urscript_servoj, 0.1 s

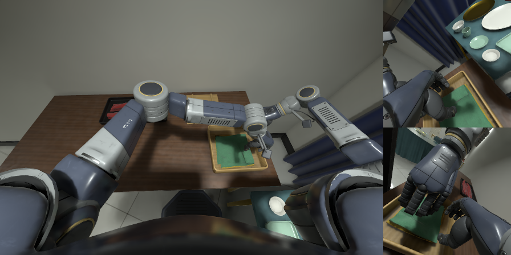R joints 70 71 -89 74 117 -86 -88, 434 -297 142, -5 15 -99, 0 99 15, 49, tips 15 15 124, 21 79 126, 4 79 125, -12 80 122, -27 82 109. L joints -23 82 -95 68 80 -52 8, 329 -275 144, -1 12 -99, -8 99 12, 50, tips 14 -15 124, 21 -79 125, 4 -79 125, -13 -80 122, -28 -82 110. Torso joints 645. Base. Head 0 57. Camera 104 -3 673, 54 0 -84, 0 -100 0
servoj([1.2146, 1.2315, -1.5460, 1.2924, 2.0341, -1.5019, -1.5329]) # right
rq_move(125) # right
set_thumb([0.015, 0.015, 0.124]) # right
set_index([0.021, 0.079, 0.126]) # right
set_middle([0.004, 0.079, 0.125]) # right
set_ring([-0.012, 0.080, 0.122]) # right
set_little([-0.027, 0.082, 0.109]) # right
servoj([-0.4006, 1.4286, -1.6649, 1.1857, 1.3944, -0.9114, 0.1421]) # left
rq_move(123) # left
set_thumb([0.014, -0.015, 0.124]) # left
set_index([0.021, -0.079, 0.125]) # left
set_middle([0.004, -0.079, 0.125]) # left
set_ring([-0.013, -0.080, 0.122]) # left
set_little([-0.028, -0.082, 0.110]) # left
set_torso([0.645])
set_base([0.000, 0.000, 0.0000])
set_head([0.0016, 0.9988])

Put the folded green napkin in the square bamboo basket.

servoj([1.2420, 1.2720, -1.5361, 1.3259, 2.0347, -1.4945, -1.4525]) # right
rq_move(110) # right
set_thumb([0.015, 0.013, 0.124]) # right
set_index([0.021, 0.081, 0.126]) # right
set_middle([0.004, 0.082, 0.125]) # right
set_ring([-0.012, 0.082, 0.122]) # right
set_little([-0.027, 0.084, 0.109]) # right
servoj([-0.2992, 1.4785, -1.6909, 1.3351, 1.3570, -0.8928, 0.2994]) # left
rq_move(110) # left
set_thumb([0.015, -0.012, 0.124]) # left
set_index([0.021, -0.082, 0.125]) # left
set_middle([0.004, -0.081, 0.125]) # left
set_ring([-0.012, -0.082, 0.122]) # left
set_little([-0.027, -0.085, 0.109]) # left
set_torso([0.642])
